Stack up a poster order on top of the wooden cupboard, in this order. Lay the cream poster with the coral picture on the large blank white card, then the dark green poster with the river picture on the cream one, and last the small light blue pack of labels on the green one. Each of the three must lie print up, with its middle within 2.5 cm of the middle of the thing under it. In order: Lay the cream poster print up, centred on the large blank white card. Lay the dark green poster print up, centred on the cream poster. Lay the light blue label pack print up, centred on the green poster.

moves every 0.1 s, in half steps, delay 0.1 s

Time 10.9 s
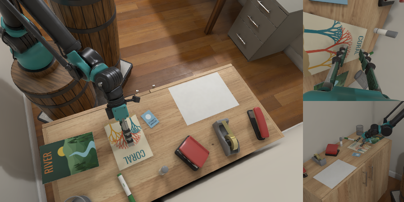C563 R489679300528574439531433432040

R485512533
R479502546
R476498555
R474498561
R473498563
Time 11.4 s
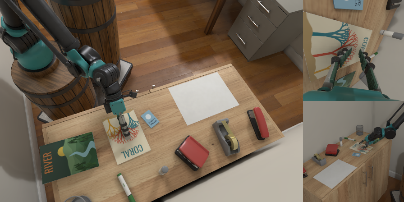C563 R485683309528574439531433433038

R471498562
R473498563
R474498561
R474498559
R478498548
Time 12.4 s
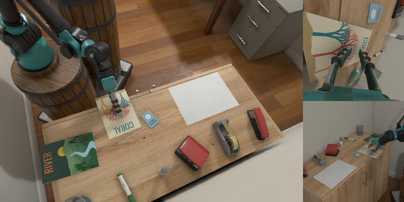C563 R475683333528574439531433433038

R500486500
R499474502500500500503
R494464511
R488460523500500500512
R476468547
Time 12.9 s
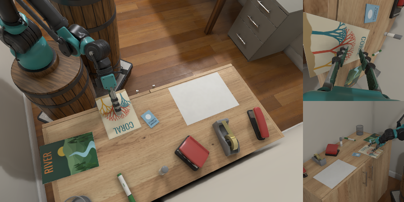C563 R475679333528575439531433432040

R467480567498500499519
R464490579
R464498577500500500505
R471512564
R478526548
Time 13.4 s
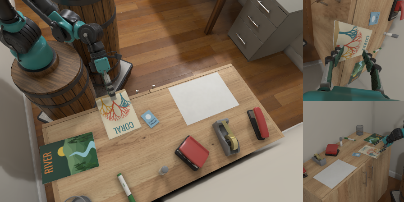C563 R467674350528574439531433433064

R489538526
R496542505
R506540487
R512534477
R513524475
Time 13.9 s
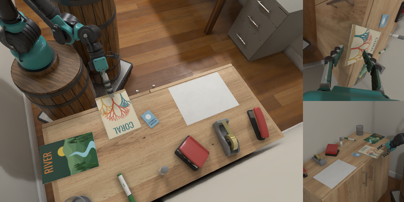C563 R465684355528574439531433433064

R510512476500500500496
R508494484498500499500
R502476492494500498485
R497460501487500494500
R496454507482500490482
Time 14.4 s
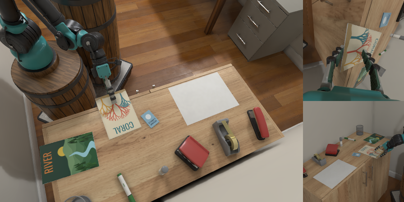C563 R467686350528573438531432434053

R498450508478500489500
R499448504474500489476
R501448498472500489500
R502452494473500487483
R504460495477500488500
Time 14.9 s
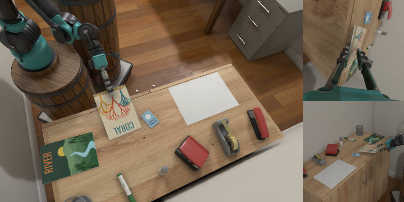C563 R467673350534556425524417449020

R502472494482500492500
R501486496
R500494500496500499500
hold
R499498502500500500488
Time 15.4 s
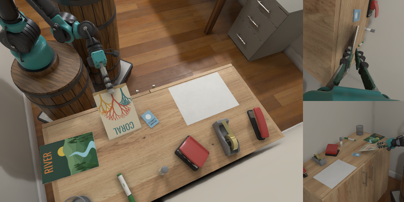C563 R467667349538544419519410460012

R500498500
hold
hold
hold
hold
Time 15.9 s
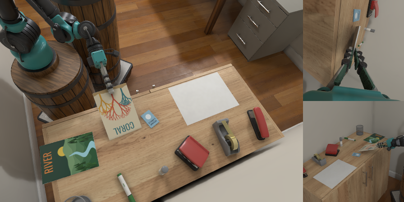C563 R467667349538544419519410460003

hold
hold
R500492500
R501480498
R501472496
R501468496
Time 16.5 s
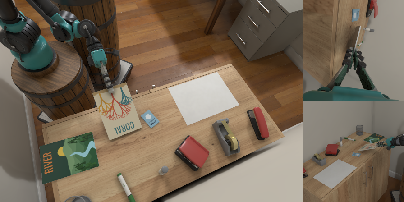C563 R468665349537545419519410460002

R501474496
hold
hold
hold
hold
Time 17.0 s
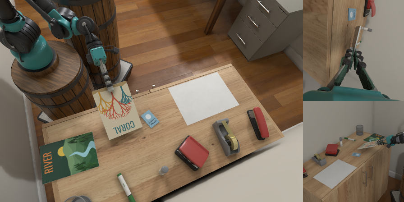C563 R468661348538544419519410460002

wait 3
R515494505
R536488512
R563484519
R585484524502500501500
R599488526
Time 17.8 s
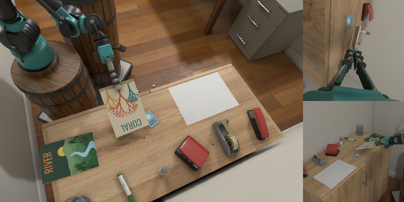C563 R478659350537545419519410460002

R603490527502500501500
R603494527504500501500
R601494527
R603494527503500499500
R602494529502500501500
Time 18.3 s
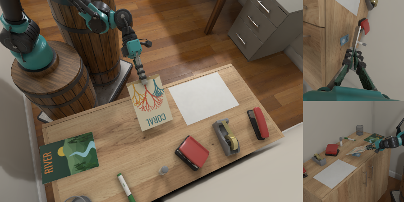C563 R505657357536547419520412457002

R600496529504500501500
R600496529
R601494527502498501500
R603494527502500501500
R602494529503500499500
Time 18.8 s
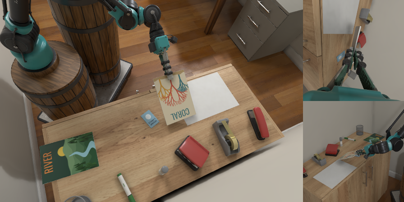C563 R533657365534550421521413454002

R600494529503500499500
R601494527502498501500
R599496526502498501500
R591502525
R579510524503500499500
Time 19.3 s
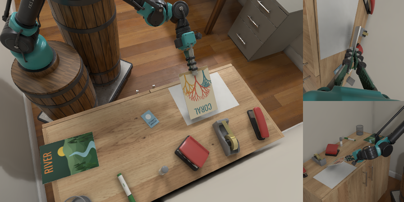C563 R560656372533552422521415452002

R558520517
R537528510
R517522506
R505512504500498500514
R497504501
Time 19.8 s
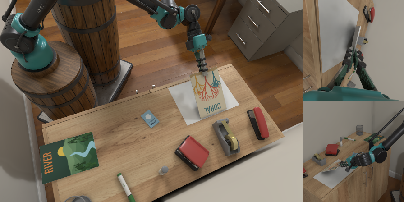C563 R572662375534553422521415451002

R498500499500500500500
R498498499
hold
hold
R497498501500500500504
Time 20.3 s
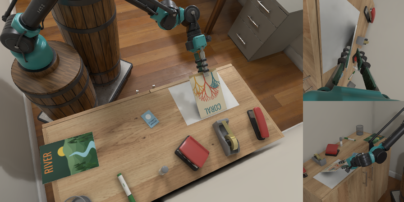C563 R571663375534553422521415451020

R496504505504500501500
R495512509510500503509
R494522511516500508500
R494532513522500509509
R494540511524500510500
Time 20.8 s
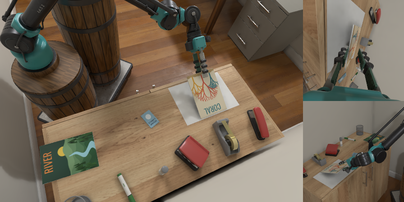C563 R571667377532561427524421444034

R494542511524500510503
R495540509524500510500
R494536511522500509500
R493528515515500507500
R491516522510500503500
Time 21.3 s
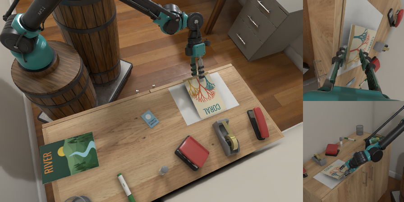C563 R570678379525577441531436429040

R486506529
R486500531502500501500
R487498525
R491496516
R495496509
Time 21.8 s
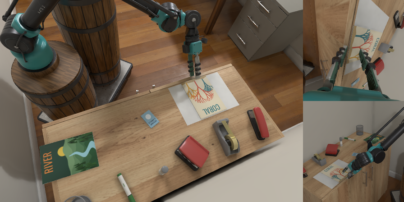C563 R567680386525579443531438428040

hold
R499498502
hold
R497494501
R491480495
R481464487
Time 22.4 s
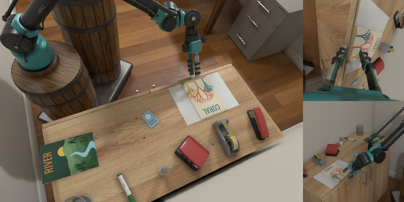C563 R566679386525579444531438428040

R466444476
R452432465498502499500
R437446450
R423470439
R414488434498502499500
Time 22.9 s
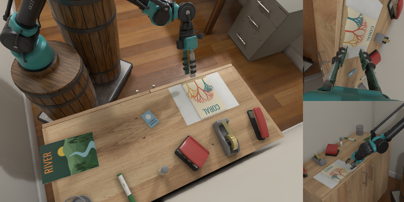C563 R554667377524578443531438428040

R410494433
R410496433
R410498433498502499500
R410498433
R411496431497502501500
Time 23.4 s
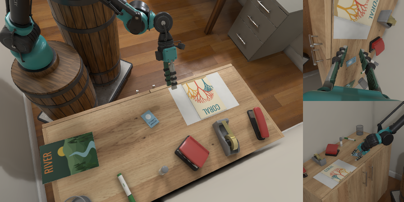C563 R531666359524578442529437428040

R411496431497502501500
R410498433
R410498433498502499500
R410496433
R410496433
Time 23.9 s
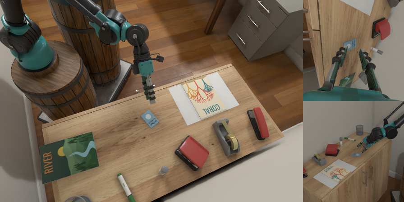C563 R508666340524577441528436429040

R410496433497502501500
R410498433497504501500
R410498433
R409496432498502499500
R409496432
